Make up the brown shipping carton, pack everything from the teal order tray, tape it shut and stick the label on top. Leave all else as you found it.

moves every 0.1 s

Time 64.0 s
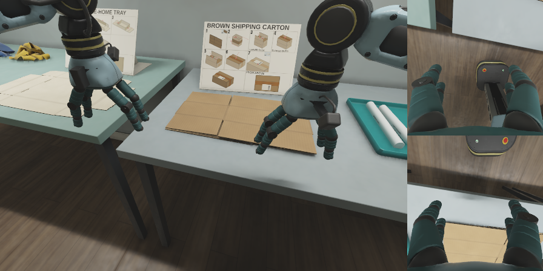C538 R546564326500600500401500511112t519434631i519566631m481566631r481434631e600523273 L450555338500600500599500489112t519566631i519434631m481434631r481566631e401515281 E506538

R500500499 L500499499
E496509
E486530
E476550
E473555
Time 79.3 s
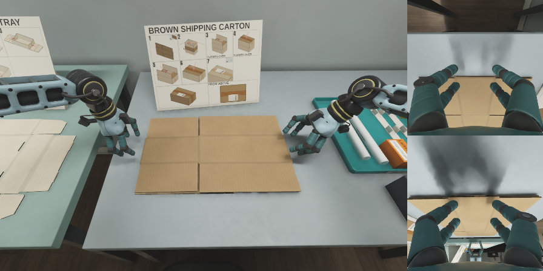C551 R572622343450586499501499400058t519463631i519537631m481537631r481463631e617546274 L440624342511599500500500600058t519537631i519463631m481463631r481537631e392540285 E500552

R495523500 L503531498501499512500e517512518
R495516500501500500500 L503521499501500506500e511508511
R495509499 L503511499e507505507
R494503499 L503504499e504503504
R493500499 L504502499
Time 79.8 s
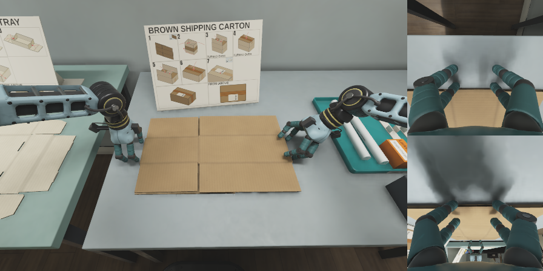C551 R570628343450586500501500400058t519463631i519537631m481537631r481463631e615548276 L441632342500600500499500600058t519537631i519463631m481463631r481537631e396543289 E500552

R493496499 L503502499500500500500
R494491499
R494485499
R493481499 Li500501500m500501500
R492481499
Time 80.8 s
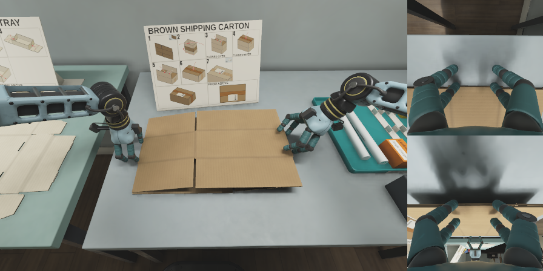C551 R566619343451587500501500400058t519463631i519538631m481537631r481463631e616544275 L440632342499600500499500600058t519537631i519463631m481463631r481537631e396543290 E500552

R490487499 Lt500500499
hold
Rt498499500
Lt500500501
Lt500500501r500500501
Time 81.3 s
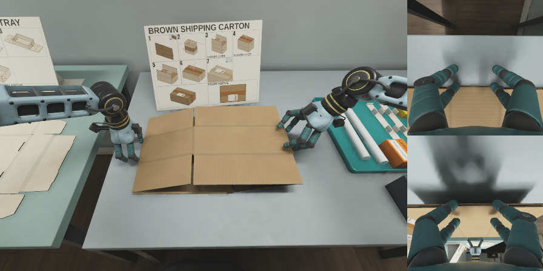C551 R565615343451587499501500400058t519463631i519537631m481537631r481463631e616543274 L440632342500600500499500600058t519537631i519463631m481463631r481537631e396543290 E500552

hold
R493499499
R491491499 L503501499
R488482499
R483473499501500501500
R478467499501500500500 L503501499
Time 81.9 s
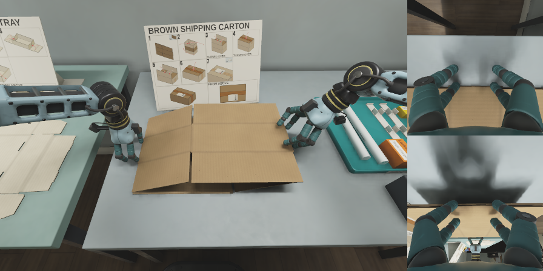C551 R564611343451587500501500400058t518463631i519537631m481537631r481463631e616542274 L440632342500600500499500600058t519537631i519463631m481463631r481537631e396543289 E500552

R472464499500500497500
R467463499500500494500 L502501499500500499500
R460462499500500492500t499499501 L502500499500500496500
R454462499501500491500i500499501 L501500499500500492500m500499500r500499499
R447464499501500490500t500499501 L501499499500500488500
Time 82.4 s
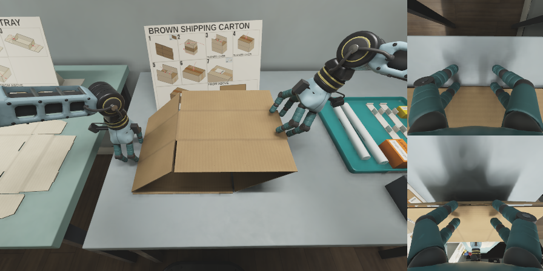C551 R553596343459591500500500400058t518463631i519537631m481537631r481463631e612535277 L440632342502600500499500600057t519537631i519463631m481463631r481537632e395544289 E500552

R441468498500499489500 L500498499500500485500
R436474498500499490500e459470529 L500498499500500483500i500499500
R435480498500500491500e455473529 L500498500500500483500
R437488498e456479526 L500499500500500484500
R443495499 L501496500500500485500
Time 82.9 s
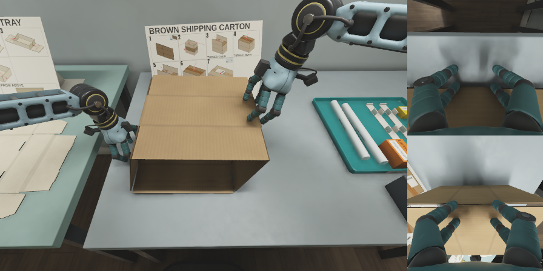C551 R531584343472596500501500400058t518463631i519537631m481537631r481463631e598523288 L440631342522598501499500600058t519537631i519463631m481463631r481537631e390547284 E500552

R454500499 L500484499500500489500
R465504499t501500500 L497470499501501492500
R469507499 L484463499508507491500
R468509498 L468464498517513486500t500499500i500501500m500501500r500499500
R461512499i500499500 L449467497529522478500t500495499i500508499m500508499r500492499
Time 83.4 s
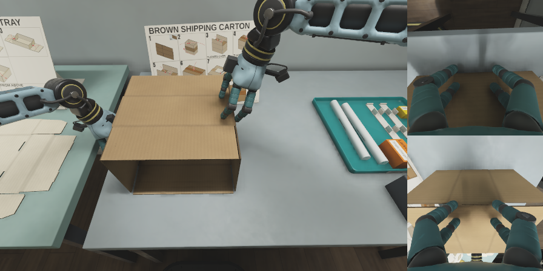C551 R515583343473596500501500400058t518463631i519537631m481537631r481463631e587521293 L436621342535593505504493600058t519537631i519463631m481463631r481536631e383547275 E500552

R455516499 L435467497538529472500t500488498i500518497m500518497r500482497
R452521499t501500500 L429469497545532468500t500496500i500504500m500504500r500497500
R453524499i500500501 L431471498547532467500t500492499i500511499m500511498r500490499
R458522499i500501500 L441475499543528470500t500501501i500496502m500496501r500504502
R465519498 L453479500538524474500
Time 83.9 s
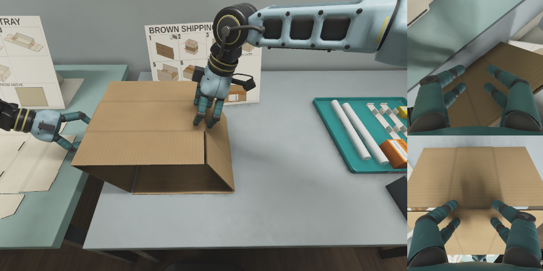C551 R500589342473596499501499400058t519462631i519537631m481537631r481463631e575523299 L415611341571567523526445579036t519527630i519475630m481475630r481525630e375552254 E500552

R476513498t499500500 L470486501536522475500t500503501i500495501
R489506498 L486492501537523475500
R508495499 L504497501538525473500
R525485499t500501500 L521499502538525473500r500501500
R540479500e530489488 L537500501535523475500e534535550
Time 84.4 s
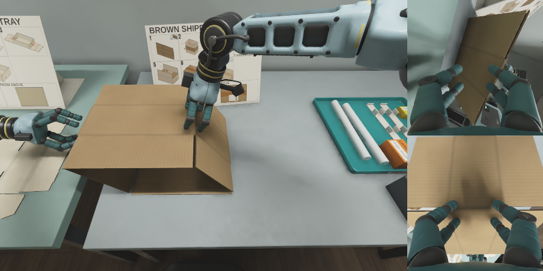C551 R495591342472596500501500400059t518462631i519537631m481537631r481463631e573524299 L408606341596522516517406529043t519530631i519470631m481470631r481529631e380561267 E500552

R549478499 L551500501530520478500
R554481499 L562498500521514485500
R555485499500500502500 L568495499
R548492499499499517500 L560494499
R539498498499499534500 L548494498
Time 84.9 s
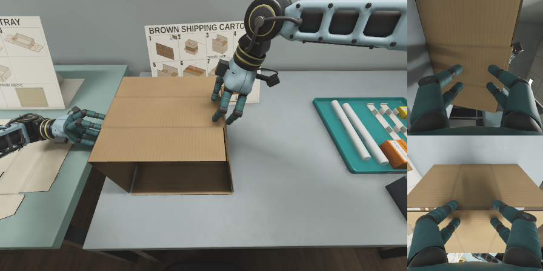C551 R513584342468595500501500400058t519463631i519537631m481537631r481463631e589522292 L430605342600500501500400500043t519530631i519470631m481470631r481530631e386567275 E500552

R529503498499499552500 L534496499
R523505499499500562500 L525498499
R520506500499501567500 L515499499
R519508502501501567500t500505500i500495500m500495500r500505500
R518513502509499565500e513577479
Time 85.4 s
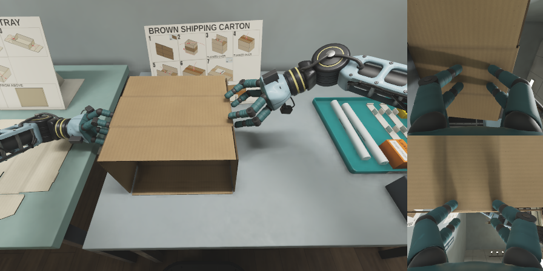C551 R520585342411546497503499400057t519463631i519537631m481537631r481464631e612550280 L439604342600500501500400500043t519529631i519470631m481470631r481529631e385566274 E500552

R517519502521498559500i500495500m500495500r500505500e498570489
R514526502539497542500t499501500i500499500m500499500r500501500 Lt500501500
R510532501556499524500t500508499i500488498m500488498r500512498 Lr500501500
R506535500567501508500t500516496i500476494m500476494r500524494 L500499499
R503535499572502499500t500521494i500469490m500469490r500531490
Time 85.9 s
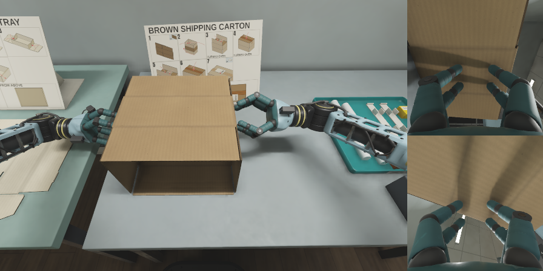C551 R525593342400496498499550414032t519475630i519523630m481523629r481477629e611571277 L439604342600500501500400500044t519530631i519470631m481470631r481530631e385566274 E500552

R502531499572502497500t500495502i500507502m500507502r500493502
R502526499570502498500t500488504i500520505e493518498
R501518499562501500500t500484504i500520505e493514500
R501511499550501500500t500491501e495511499
R500506499533500500500t500498500i500503500
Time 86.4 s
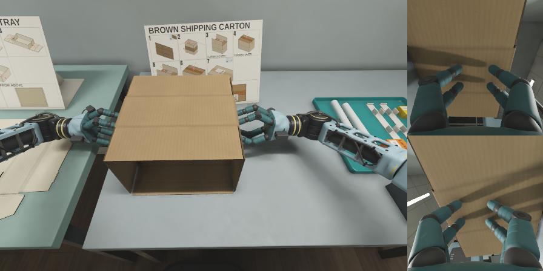C551 R526603342400500499500599485045t519468632i519529631m481528631r481472631e608577276 L439604342600500501500400500044t519530631i519470631m481470631r481530631e385566274 E500552

Rt500501499m500502500r500498500
Rm500502500
Rm500502500
Rt500501500i500499500
hold
L501499499
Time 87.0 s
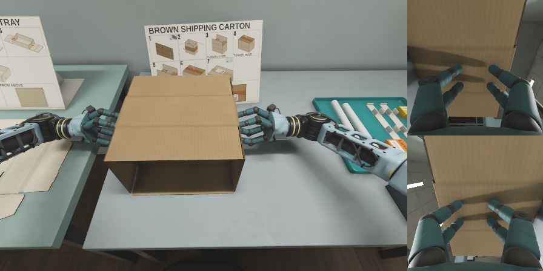C551 R526604343400500499500600500044t519470631i519530631m481530631r481470631e608579276 L439604342600500501500400500044t519530631i519470631m481470631r481530631e385566274 E500552

L504499497500499500500
R500499498500499500500 L507499495
R498499498m500500501 L508499495
R497499498m500499500 L507499496
R496499499m500499500 L506500498
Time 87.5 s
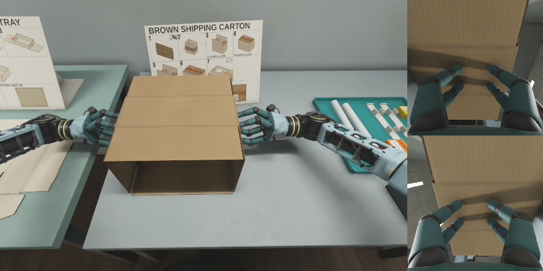C551 R525604342400500498500600500043t519470631i519530631m481531631r481470631e608579276 L441604341600500502500400500044t519530631i519470631m481470631r481531631e384566273 E500552

R496498499 L506498499
R497490499495500500500 L506491499495500500500r500499500
R498481498490500500500 L508481499490500499500i500499500e496489497
R502472497483500500500i500501500 L511472498483500499500e494484496
R506466496478500500500 L515466496478500499500
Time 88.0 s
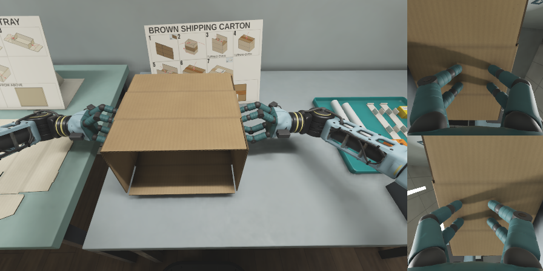C551 R527598342400500498500599488043t519470631i519530631m481531631r481470631e609576275 L443599340600500502500401511044t519530631i519470631m481469631r481530631e383563272 E500552

R514464495473500500500 L523463496473500499500r500500501
R521463494470500500500t500499501m500498500 L530463495470500499500m500501501
R529466493468500500500 L538467494468500499500
R534472492467499499500 L544472493467500499500
R539478490466499500500 L548478492466500499500
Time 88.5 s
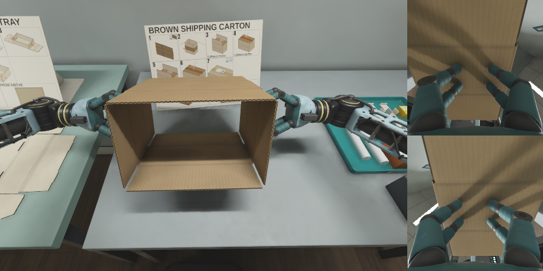C551 R538586340400500499501586450044t519470631i519530631m481530631r481470631e616568271 L454586339600500502499413550044t519530631i519469631m481468631r481529631e380557269 E500552

R542483490466499500500 L551483491466500499500m500502500
R544489489466500500500 L553488491466500499500m500503500r500502501
R544494490466499500500e509486488 L554494491466500500500e509495514
R543500490466499500500 L553500491466500500500e511496519
R541505491466499500500 L550506492466500500500
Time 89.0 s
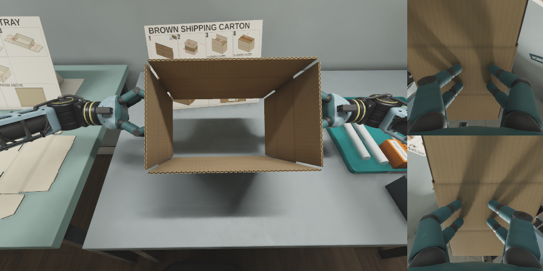C551 R554583338400500500500559419044t519470631i519530631m481530631r481470631e620562265 L470583336600500501499441581044t519530631i519470631m481469631r481530631e382556272 E500552

R537512491466499500500 L546514492466500500500i500501500m500503500
R531519492466499500500 L541520493466500500500
R524524493468499500500 L533525494468500500500
R516526495471499500500i500500501 L526526495471500500500
R509525496475499500500 L518526496475500501500
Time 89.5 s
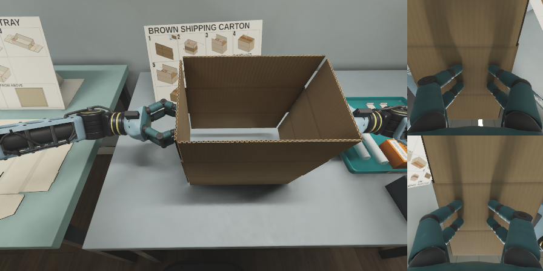C551 R569592335400500500500515401044t519470631i519530631m481530631r481470631e621563264 L484591334600499501499484599044t519530631i519470631m481470631r481531631e386558279 E500552

R503523497480499500500t499500500 L513524497479500501500m500502501
R498517498486499500500 L508518498486500501500i500499501
R497511498i500501500 L505512498
R498505498 L501507498
R502501499 L497502498t500505500i500494500m500495500r500504500
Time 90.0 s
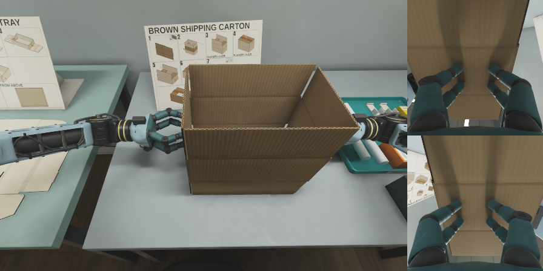C551 R570597335400500499501500400044t518469631i519530631m481529631r481470631e619565265 L486597334600500501499500600044t519530631i519470631m481472631r481532632e389560281 E500552

R507497499m500501500 L487494498i500493500m500493500r500505500
R513493499500500499500t501501499 L477483498501501501500t500505500i500493500m500492500r500506500e489486489
R517489499t501501500 L467466494507506507500t500509500i500490500m500488500r500510500e483472482
R518487499500500497500i500499500m500499500r500501500e501499500 L464451487513512513500t500505500i500495500m500493500r500505500e483462480
R515483500500500491500t500505499i500491498m500491498r500508498e504488497 L466438481520518520500t500513500i500488499m500486499r500512499e485455478
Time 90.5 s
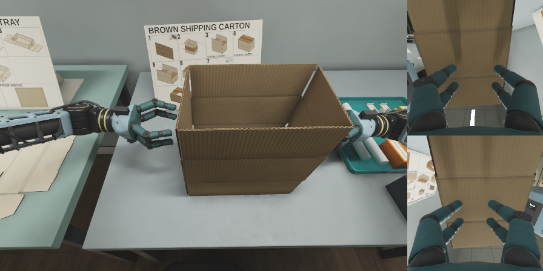C551 R576595335400502499501500400043t519471631i519530631m481529631r481470631e620564265 L476587332600508495506492600065t519541631i519460631m481460631r481541632e384553276 E500552

R510478501501500485500t500504500i500495500m500496500r500504500 L470431477525523525500t500506500i500494499m500494499r500505499
R507474501501500479500t500509498i500487497m500487497r500513497 L474429475528525529500t500514500i500485500m500485500r500515500
R505472502501500476500t500503501i500498501m500499501r500502501 L477431474529526531500t500505500i500494500m500494500r500506500
R504472502500500475500t500506499i500490498m500490498r500510498 L485437476530526532500t500514500i500485500m500485500r500515500
R503472502500500475500t500501501i500501501m500501501r500500501 L496445478530527532500t500506500i500494500m500494500r500506500e517453506
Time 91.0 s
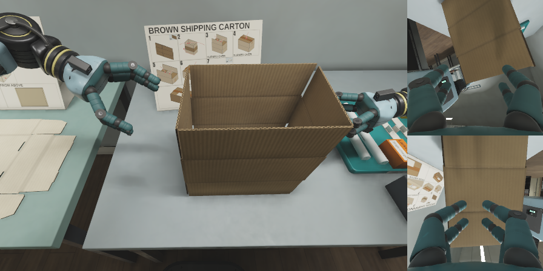C551 R578585336405530499501500400023t519479630i519518630m481518630r481481630e623556262 L467562322583550475544467583098t519558632i519443631m481443631r481557632e381537270 E500552

R502472503501501474500t500505499i500493499m500493499r500507499 L512457483530527532500t500514498i500485498m500485498r500515498
R501472503501500474500t500501501i500501502m500501502r500499502 L527469486530527531500t500505500i500494500m500494500r500507500
R501473502501500474500t500505499i500493499m500493499r500507499 L542483490530526531500t500513495i500486495m500486495r500514495
R501473502500500475500t500502501i500500501m500501501r500500501 L553493493530526531500t500504499i500496499m500496499r500504499
R500474502500500475500t500505499i500493498m500493498r500507498 L560499495530526531500t500513492i500487492m500487492r500513492e569449526
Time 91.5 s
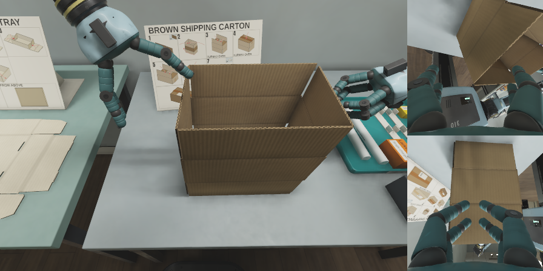C551 R579576337420561499501500400015t519484631i519515630m481515630r481485630e623551261 L480553318545587480583468546112t519571628i519430629m481430629r481570629e395517278 E500552

R500475502500500476500t500501501i500501501m500501501r500499501 L564502495530526530500t500506496i500493496m500493496r500507496e577451520
R500478501501500480500t500502499i500496499m500496499r500504499 L564504495529525529500t500513491i500486491m500486491r500513491e582456513
R500482500501500483500t500499500i500502501m500502501r500498501 L561504494528524527500t500505497i500494496m500494496r500506496e583463506
R499485500501500486500t500500501 L551504494524520523500t500509495i500490494m500490494r500510494
R499487500500500488500m500502501r500498501 L539503495519516518500
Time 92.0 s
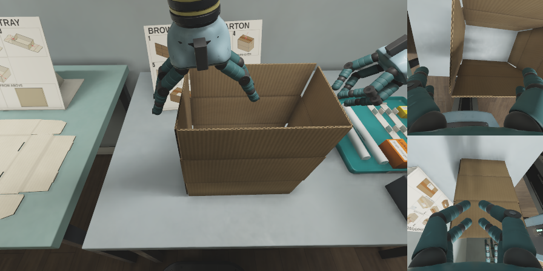C551 R580569338438579500501500400013t519485631i519514631m481514630r481486630e621546264 L502555317506600506599494508112t519585620i519416620m481415620r481585620e425501283 E500552

R499491500500500492500 L523502497512510511500
R498494500 L511501498t500501499
hold
hold
hold
hold
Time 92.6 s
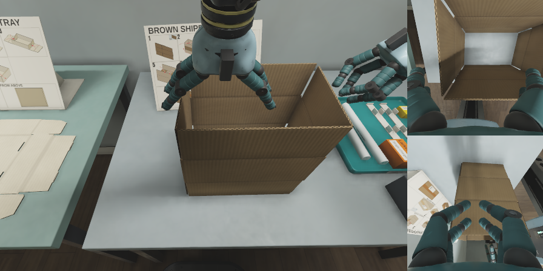C551 R580567338442582499501500400013t519485632i519515631m481515631r481485631e621545266 L506556317499599514600501501112t519587618i519413618m481412618r481588618e435498282 E500552

R496500499 L499508499
R493500500 L498517499
R490500500 L496529500
R489500500 L496536500500499499500
R489499500500499499500 L497534499
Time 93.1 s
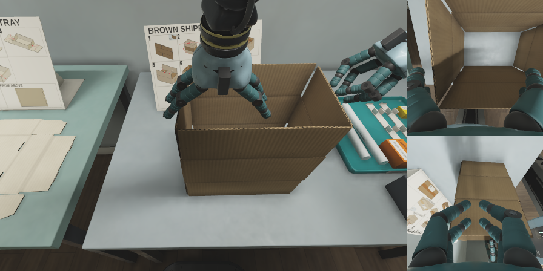C551 R578567338442582499501500400013t519485632i519515631m481515631r481485631e620545266 L506563317499599514600500501112t519587618i519413618m481412618r481588618e434500284 E500552

R489499500 L500527499
R487497500 L504515498m500501500
R484497499 L507507499m500502501
R479496499 L509502499
R474497499 L508500500m500502501
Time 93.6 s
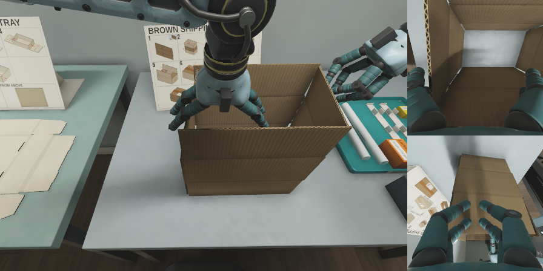C551 R573567339443582499502500400013t519485632i519515631m481515631r481485631e620545268 L507569317500599514600500502112t519587618i519413618m481412618r481588618e436502286 E500552

R470500499 L506499499
R467504498 L504499500
R465509498e497499505 L504499499
R464514498m500502501 L504499499m500499499
R467518498 L506499499
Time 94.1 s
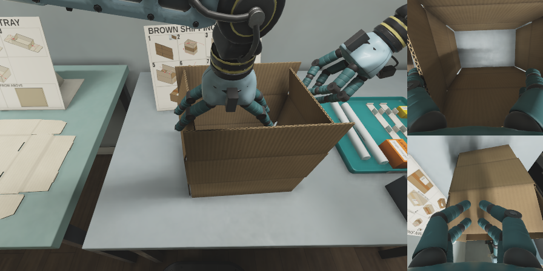C551 R561569338443582499502500400013t519485632i519515631m481513630r481485631e618545270 L509569317500599514600500502112t519587618i519411617m481414619r481588618e437502286 E500552

R471520498m500504502 L508499499m500498499
R477520498 L512500500i500502501
R483518499m500504502 L517501500m500498499e519501500
R488514499 L522504500m500499499
R492510499 L525507499
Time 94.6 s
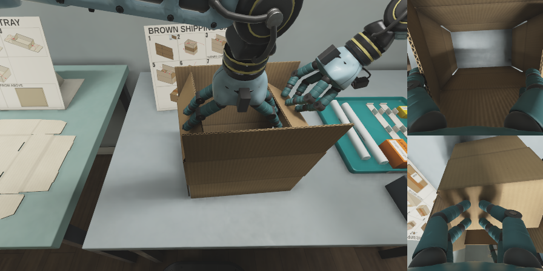C551 R553575338443582499502500400012t519485632i519513630m481515631r481485631e617546272 L514570317500599514600500502112t519587618i519412618m481412617r481588618e443502287 E500552

Rm500503501 L527512500m500501500
Ri500503502m500501500 L526516501i500501501
Rm500499499 L524521501
Rt500500499m500498499 L521523500
Ri500504503 L517525500r500499500
